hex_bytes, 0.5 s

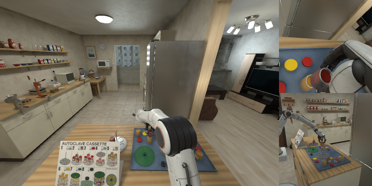R 103 669 690, 1 100 1, 72 -1 70, 45, tips 22 33 176, 34 100 178, 9 100 178, -15 61 79, -31 59 72. Base. Camera 819, 0 37 93, 100 0 0

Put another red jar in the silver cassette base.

A952C28CA80D816A12C6E800800800800800800800800800800800800800800800800800800
